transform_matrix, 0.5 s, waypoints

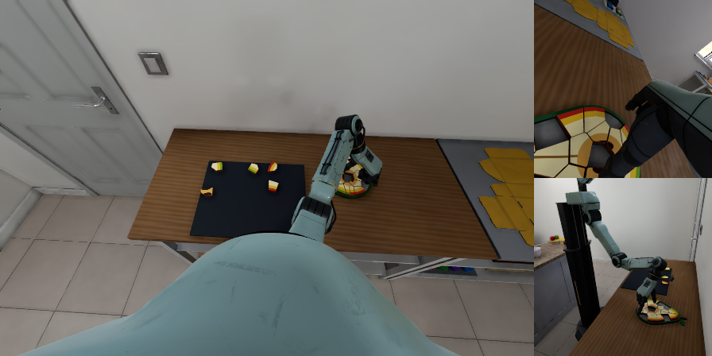R 610 -351 913, 0 0 -100, -48 -88 0, 82, tips 19 -13 147, 20 123 149, 8 53 90, -13 48 80. Base. Camera 100 5 1632, 55 4 -83, 7 -100 0
matrix: 0.878 -0.479 0.002 0.610 -0.479 -0.878 -0.002 -0.351 0.002 0.001 -1.000 0.913; gripper: 0.082; thumb: 0.019 -0.013 0.147; index: 0.020 0.123 0.149; middle: 0.008 0.053 0.090; ring: -0.013 0.048 0.080
base: 0.000 0.000 0.000

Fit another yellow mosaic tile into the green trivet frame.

matrix: 0.907 -0.422 0.002 0.642 -0.422 -0.907 -0.001 -0.287 0.002 0.000 -1.000 0.912; gripper: 0.062; thumb: 0.019 0.001 0.149; index: 0.019 0.108 0.150; ring: -0.014 0.049 0.079
